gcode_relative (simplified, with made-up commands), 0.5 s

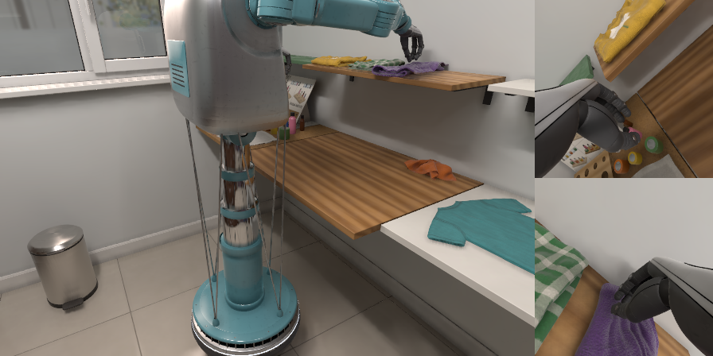R 713 -106 1207, 28 0 -96, 96 0 28, 6, tips 15 36 125, 21 57 125, 4 57 125. L 411 353 1132, 0 0 -100, -100 0 0, 29, tips 15 -25 124, 21 -69 125, 4 -69 125. Base. Camera -446 -1019 1328, 44 80 -41, 87 -50 -2

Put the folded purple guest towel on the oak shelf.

T1 G91 G1 X0.2 Y-0.4 Z-5.4 A0.0 B0.0 C0.0 S6.4
